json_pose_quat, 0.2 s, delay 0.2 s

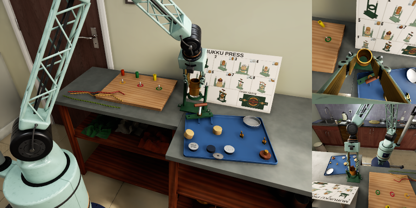R 670 -504 197, 49 0 -87, -2 -100 0, 55. Base. Camera -412 -680 806, 77 29 -57, 33 -94 -3
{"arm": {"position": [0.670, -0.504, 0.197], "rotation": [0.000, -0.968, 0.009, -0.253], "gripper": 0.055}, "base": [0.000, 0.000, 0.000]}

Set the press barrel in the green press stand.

{"arm": {"position": [0.674, -0.508, 0.192], "rotation": [0.000, -0.967, 0.009, -0.256], "gripper": 0.045}}
